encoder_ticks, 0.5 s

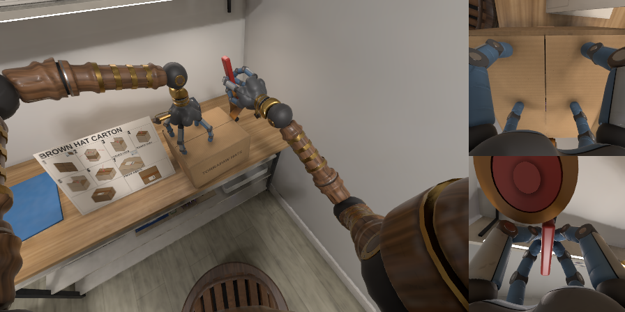R joints 57 37 -71 123 19 -40 -41, 811 -134 390, 91 41 0, -36 80 47, 23, tips 0 -22 176, 21 6 176, 4 21 176, -19 -5 176. L joints 27 100 -106 93 100 -74 -47, 716 73 193, 0 0 -100, 34 94 0, 156, tips 0 88 179, 88 0 179, 0 -88 179, -88 0 179. Torso joints 319. Base. Camera 111 -14 778, 61 -11 -78, -18 -98 0
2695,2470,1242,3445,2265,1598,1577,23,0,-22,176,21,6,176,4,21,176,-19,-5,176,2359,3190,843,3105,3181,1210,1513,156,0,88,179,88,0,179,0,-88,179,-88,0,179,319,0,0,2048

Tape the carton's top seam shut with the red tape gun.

2660,2442,1233,3474,2190,1564,1567,9,4,2,160,-5,-18,158,-18,-8,156,8,17,157,2359,3188,840,3105,3178,1211,1517,156,0,88,179,89,0,179,-1,-88,179,-89,0,179,319,0,0,2048
